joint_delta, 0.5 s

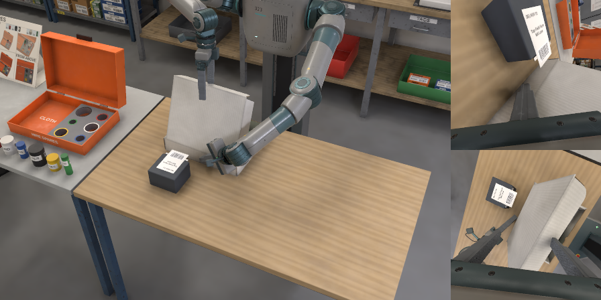R joints 126 19 -115 98 -64 71 143, 611 -53 1115, 13 3 -99, -96 -26 -13, 122. L joints 79 11 -104 40 -30 73 -11, 709 -32 850, -30 -73 -62, -23 -57 79, 0. Torso joints 693. Base. Camera 1958 737 2183, -66 -35 -66, -45 89 -3

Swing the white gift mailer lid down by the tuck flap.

R500530505639422421505499 L500503500507499496502500 B500500500
